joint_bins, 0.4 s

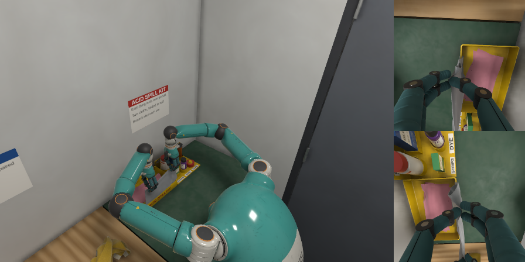R joints 111 52 -66 90 -82 100 65, 523 -103 197, 0 0 -100, -100 0 0, 0, tips 0 -5 143, 12 9 146, -12 10 146. L joints 114 46 -72 86 -82 96 64, 532 68 176, 0 1 -100, 100 -2 0, 0, tips 0 -9 140, 12 -23 145, -12 -23 145. Torso joints 418. Base. Camera -188 652 1117, 49 -68 -55, -80 -60 3

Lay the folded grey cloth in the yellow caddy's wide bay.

117 141 130 174 130 120 159 0 128 128 128 128 128 128 128 128 128 118 140 128 176 126 118 160 0 128 128 128 128 128 128 128 128 128 128 128 128 128
